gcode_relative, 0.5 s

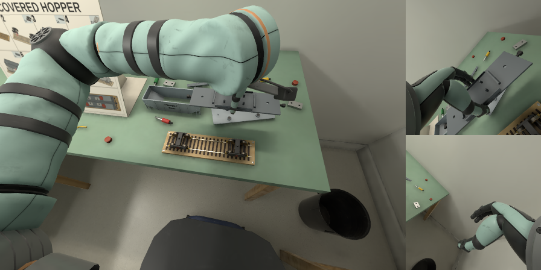R 458 -430 1222, 0 0 -100, 100 0 0, 54, tips 13 6 105, 18 72 105, 4 73 106. L 493 2 918, 1 0 -100, -100 1 -1, 57, tips 13 -5 105, 18 -74 105, 3 -74 105. Base. Camera 229 14 1198, 47 14 -87, 18 -98 -6

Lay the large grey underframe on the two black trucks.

T1 G91 G1 X0.0 Y0.0 Z0.0 A0.0 B0.0 C0.0 S54.7
T2 G91 G1 X-3.7 Y-1.7 Z-4.5 A0.0 B0.3 C0.1 S41.5
